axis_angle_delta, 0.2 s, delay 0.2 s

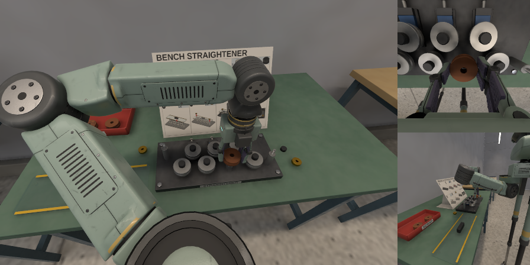R 493 -141 86, -1 -1 -100, -1 -100 1, 53. Base. Head -7 49. Camera 234 -10 497, 66 -8 -75, -12 -99 0

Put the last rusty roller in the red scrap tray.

position: 2.8 6.4 5.0; rotation: 0.71 -0.64 0.31 0.3; gripper: 4.2
base: 0.0 0.0 0.0
